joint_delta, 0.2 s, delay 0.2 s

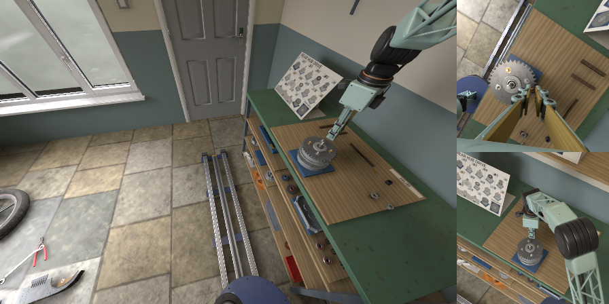R joints -31 32 97 -1 50 -59, 702 395 171, 1 -1 -100, 100 0 1, 12. Torso joints 42. Camera 25 272 647, 38 52 -77, 81 -59 0

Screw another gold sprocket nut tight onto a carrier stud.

R483496512511495386497
